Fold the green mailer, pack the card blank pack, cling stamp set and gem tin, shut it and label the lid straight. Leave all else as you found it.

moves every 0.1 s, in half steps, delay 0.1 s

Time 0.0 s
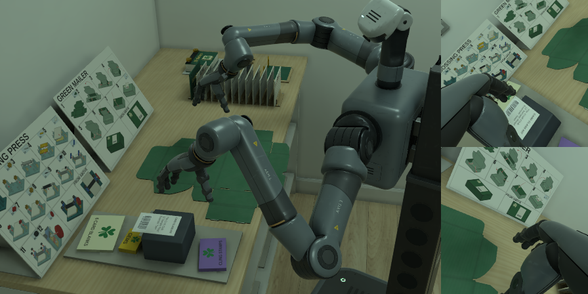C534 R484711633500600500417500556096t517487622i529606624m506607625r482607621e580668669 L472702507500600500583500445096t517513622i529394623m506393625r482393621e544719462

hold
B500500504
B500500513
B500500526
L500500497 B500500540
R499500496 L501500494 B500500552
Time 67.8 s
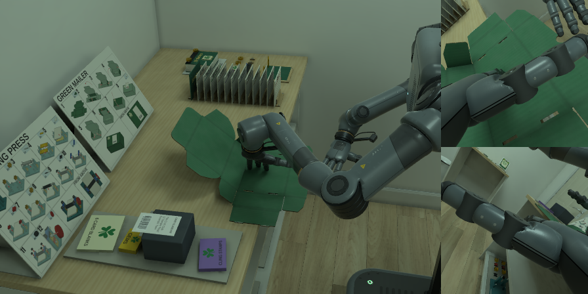C534 R585774604482594471451466420096t625518541i533643597m506653601r478644597e682706664 L518749571494595470485470406096t625482541i533358598m506341594r478357599e563697489

R456500498500502500500 Li500502502m500513515r500499498
R456498498 Li500501501r500496494
R470486499 Li501495493r499496493
R487470500 Lr500497495
R493454504502498499500 Li501495493m500513515r500501501
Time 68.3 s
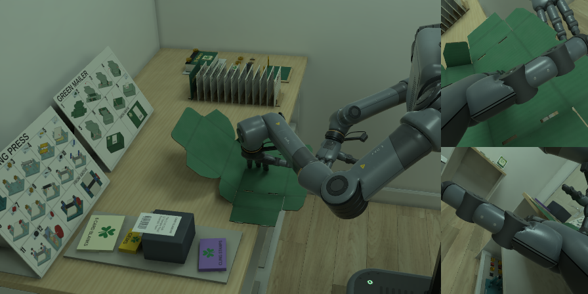C534 R577772604482594471450466420096t625518541i533643597m506653601r478644598e676709663 L518749571494595470485469406096t625482541i533357597m506341592r478353593e563697489

R492446506506494495500r500501498 Li501495493m500513515r500502504
R486438512514490491500r500503497 Li501495493m500513515r500503504
R481436518521488490500r499504495 Li501496493m500513516r500503505
R474438519525488489500r499505494 Li501496494m500512515r501505507
R470442517528490487500r499505493 Lm500510514r501506508
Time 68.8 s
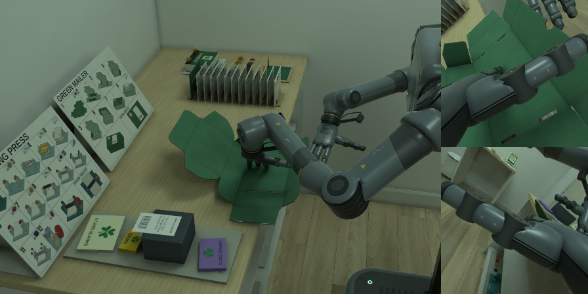C534 R575755608491598484455482412096t625518541i533643597m506653601r478644597e668705671 L518749570494595470485469406096t625482541i534352589m506339590r478354596e563697489

R469446516528492484500r499505493 Li500498497m500510513r501508508
R467450514530494486500r499505493 Li500503504m500509513r500502502
R459452513531494487500r499504493 Li499505507m500510513r500499498
R450458515531494487500 Li499506508r500501500
R443470516522496489500r499504493 Li499504505m500512515
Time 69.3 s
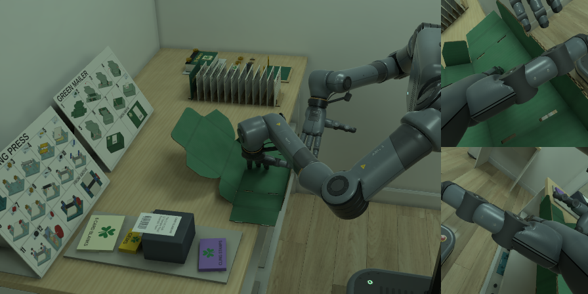C534 R567743612505599512462513409096t625518541i533643597m506653601r478648592e646702676 L518750570494595469485469406096t625482541i534354592m506339590r478353594e563697489

R439486514515498493500 Li499506507r501505506
R455496512r499504493 Li499508510r501507508
R478500505r499504493 Li499509510m500512515r501507509
Rm500500501r499504493 Li499510511
R493502501500502500500 Lm500511514r501506508
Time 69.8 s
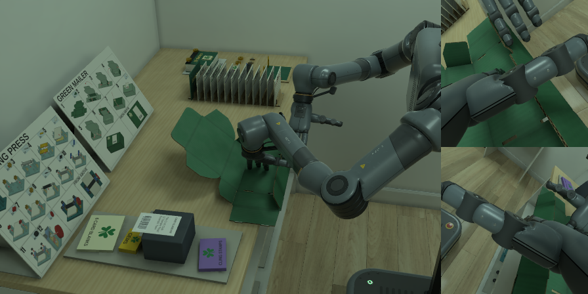C534 R559740615507598519464520409096t625518541i533643597m506653601r477650590e636701675 L518749571494595470485469406096t625482541i533357597m506341593r478356597e563697489

Li499508508
R493504501 Li500504503m500509512r500503503
R488510505m500500499r500502496 Li500500499m500510512r499495493
R482518507r500502497 Li500499497m500511513
R478522508m500500499r500501498 Li500498497m500513515r499495493
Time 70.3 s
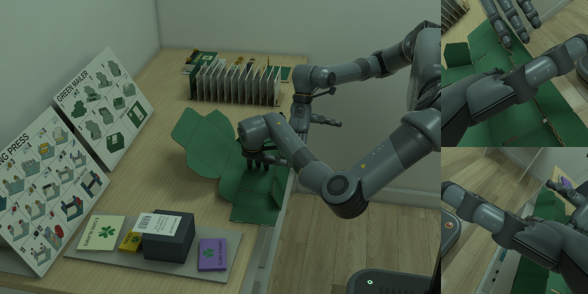C534 R558741615507598519464520409096t625518541i533643597m506653602r477651588e635701675 L518749571494595470485469406096t625482541i533358597m506341593r478356598e563697489

R478524511r500500499 Li500499499m500513515r499495493
R484522508r501496506 Li500502503r499495493
R488520507r501488515 Li499505507m500513516r499495493
R492518506e501508492 Lm500513516r499496493
R494520508r501488515 Lr500501500
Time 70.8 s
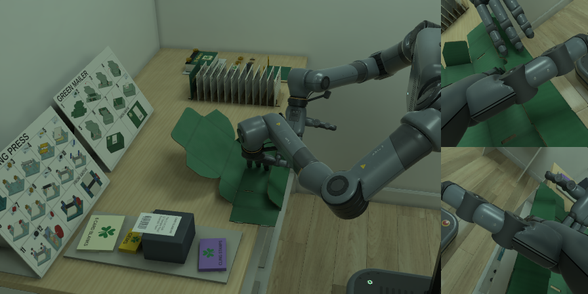C534 R555745616505598518464519408096t625518541i533643597m506653601r477650590e634702674 L518749570494595470485469406096t625482541i533357596m506340591r477350590e563697489

R495524512r501488514 Li499506507r500503504
R495526512
R495528512 Li499507507r500498498
R493530514 Li499506506r499495493
R493532514r501488515 Li500504504m500513515
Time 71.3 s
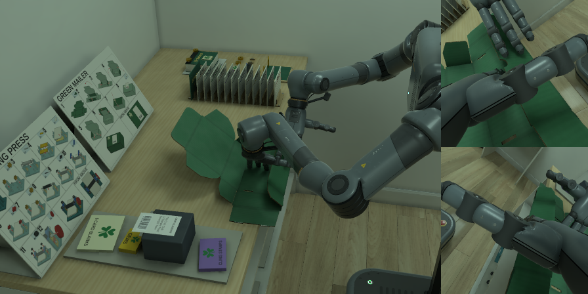C534 R554747617503599515465515408096t625518541i533643597m506653601r477651588e636703673 L518749571494595469486469406096t625482541i533358597m506340592r478351592e563697490

R493534516r501488515 Lr500501500
Rr501488515 Li500504503r500504505
Rr501488515 Lm500511514r501505507
Rr501489515 Li500503503m500510513
Lm500510513
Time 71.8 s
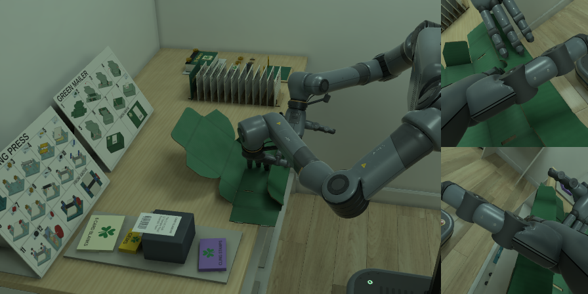C534 R554749618501599514466514407096t625518541i533643597m506653601r477653584e637703674 L518749571494595469486469406096t625482541i533357596m506340591r478353594e563697490

Li500503505r501504505
Rr501489516 Li499505506m500511514r500503504
Rm500500501r501489516 Li499505507m500512515r500503503
Rr501489516 Lr500500499
Lm500513515r499495493
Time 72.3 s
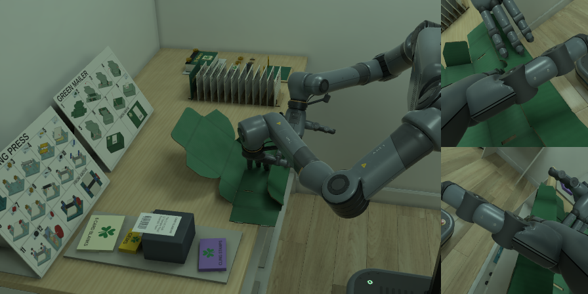C534 R554749618501599515466514407096t625518541i533643597m506654601r477654583e637703674 L518749571494595469486469406096t625482541i533358597m506341592r478355597e563697490

Rm500499501 Li500503502m500513515r499495493
R492520506m500500499 Li500499498r499495493
R497498500m500502497 Li500497496m500512514r500501500
R501472492m500501498 Li500499498m500511514r500504505
R514464488508506488500m500500501r501489515 Li500501500m500511514r501505506
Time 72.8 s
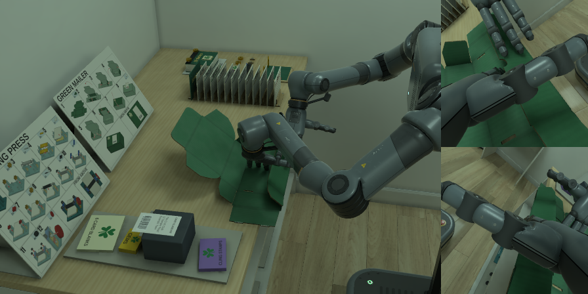C534 R554747617503599515465515408096t625518541i533643597m506654599r477651588e637703674 L518749570494595469486469406096t625482541i534356594m506340590r478352591e563697490

R532466494504502492500r501488515 Li500503503m500510514r500504506
R548478507501498494500m500498502r501488512 Li499505506r501507509
R556490523499494498500m500499501r501494506 Li499505507m500512515r501510512
R558498545499492498500m500499500r500504495 Lm500512516
R557504562500490497500 Li499505506m500513515r501506507
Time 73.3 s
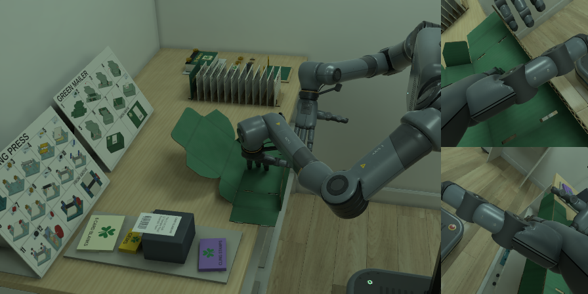C534 R566740619504599516468517407096t625518541i533643597m506653601r479637605e643700677 L518749571494595470485469406096t625482541i533357596m506340592r478355597e563697489

R544510575502492496500r499507492 Li499504505m500513515r500501500
R529516585503496497500r500503496 Lm500513515r499495493
R520518593506498498500r500501499e550468513 Li500502503m500512514
R518518590 Li500502502m500512514r500497495
R510512562503500497500 Li500501501m500512514r500502502
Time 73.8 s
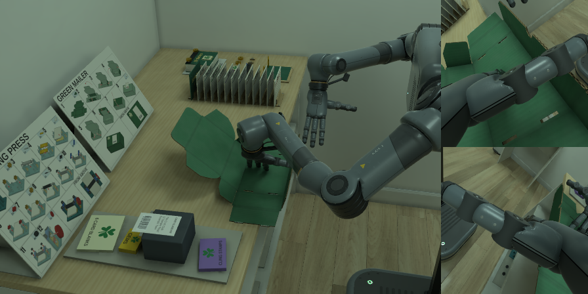C534 R577743643505598519473519406096t625518541i533643597m506652601r478644597e662688683 L518749571494595470485469406096t625482541i533357597m506341592r478351591e563697489

R502506527 Li501495493m500511514r500504505
Li501495493
L501526489r500502503
R494502499502500499500 Li501495493r500504505
R470506502506500498500 Lr501507508
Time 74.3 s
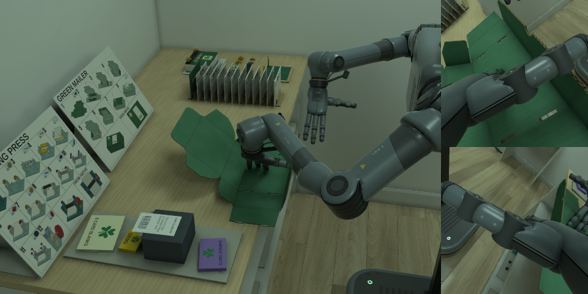C534 R578743646505598520473520406096t625518541i533643597m506652601r478644597e663687684 L518749570494595469485469406096t625482541i534354593m506339590r478353594e563697489

R440508503507500496500 Li501496493r501509510
R419502503506500498500 Li500501501r501510511
R415496501 Li500503504r501510511
R416492500r500501499 Li500502503m500513516r501510511
R417492497r500501498 Lr501510510
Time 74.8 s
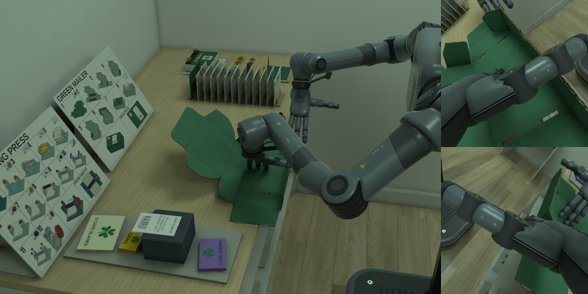C534 R559743647507597524474525407096t625518541i533643597m506652601r478644598e644692682 L518749571493595470485469406096t625482541i534355595m506341593r478356598e563697489

R419498484r500502497 Li500497495m500513515r501505505
R425506466r500502497 Li500499499m500513515r500499499
R446508448m500501500r500501500 Lm500513515r500498496
R472508435m500500502r500499501 Lm500513515r500496494
R505512434m500501500r500498502 Li500501501m500513515r499495493
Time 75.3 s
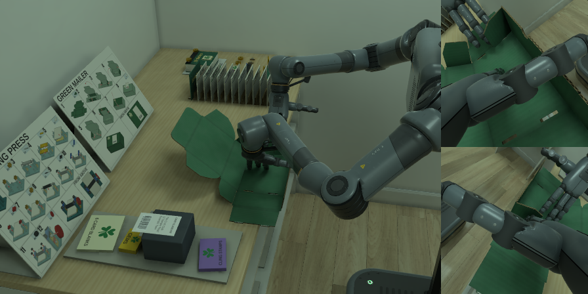C534 R544743639507597524474525407096t625518541i533642597m506653601r478646595e629696677 L518749571493595470485469406096t625482541i534354593m506340592r478355596e563697489

R528514440i500501498 Li500502502
R517494467500500500500i500502497m500502497 Lm500513516r499495493
R487464500 Li499504504m500512515r500499498
R468448524i500502498m500502497 Li499507507r500503503
R469446534i500501500m500504496 Li499509510r500503504
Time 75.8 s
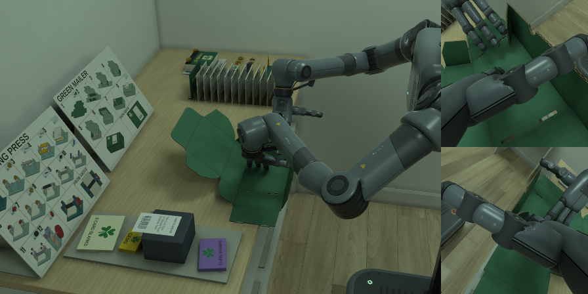C534 R545739630507597524473525407096t625518541i533644595m506652603r478644597e627697675 L518750570494595469485469406096t625482541i534355594m506339590r478351591e563697489

R476442546i500499501m500504495 Li499509510
R486440558i500498502m500501498 Li499507508r500497495
R493458545m500498502 Li499507508r499495493
Lm500510513
Li499506507m500509512r500497495
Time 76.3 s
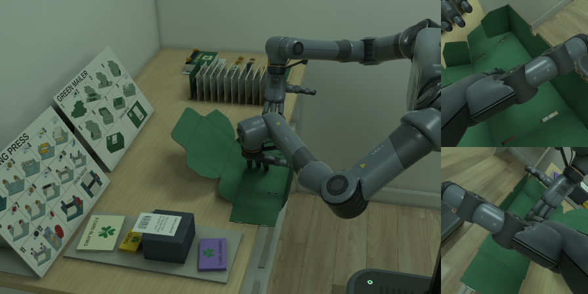C534 R542726642507597523474524407096t625518541i533643596m506654601r478644597e624691679 L518749571494595470485469406096t625482541i533357597m506340592r478351591e563697489

Lr500503504
hold
Li499506506m500510513
R499504506 Li500504504m500510514r500497496
R518518531491498502500 Li500502501m500511514r499495493
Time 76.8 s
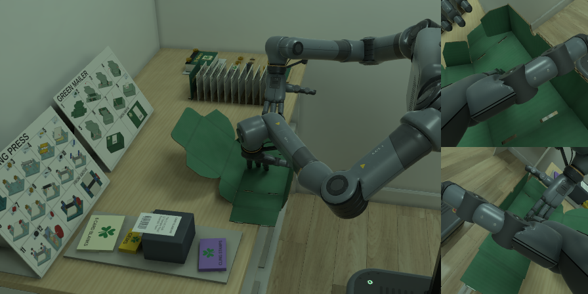C534 R542726642507597524474525407096t625518541i533643596m506653601r478644597e625690679 L518749571494595470485469406096t625482541i533357596m506340592r478353594e563697489

R544538562480496504500 Li500502502m500513516
R558550579475496505500 Li499504504m500512516r500500499
R561554579474498506500 Li499506506r500504505
R560564562473498505500 Li499507508
R560574547473498505500 Li499507508m500512516
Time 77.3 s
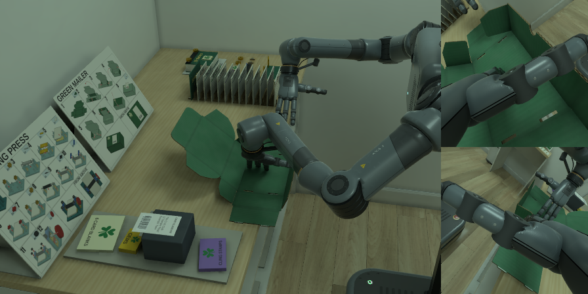C534 R557738658501600502476502403096t625518541i533643596m506653601r478644597e647693682 L518749571494595470485469406096t625482541i533358597m506340592r478354595e563697489

R564578536473500505500 Li499505506m500513516r499495493
R569578526473502505500
R568576506475506505500 Li500503504m500511514
R565576490480506504500 Li500502503m500509512r500501501
R541586487488504502500 Li500500501m500507510r500504505
